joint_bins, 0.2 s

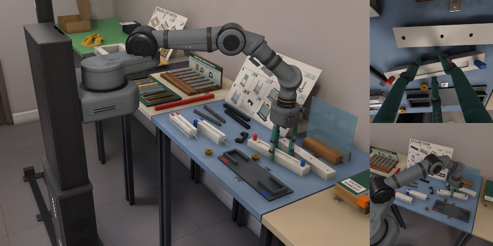R joints -9 44 77 52 -15 59 90, 614 -259 19, 0 1 -100, 62 -78 -1, 57. Torso joints 880. Base. Camera -295 -1159 769, 44 77 -45, 87 -49 1

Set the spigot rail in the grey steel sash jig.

120 139 114 140 129 128 127 95 128 128 128 128
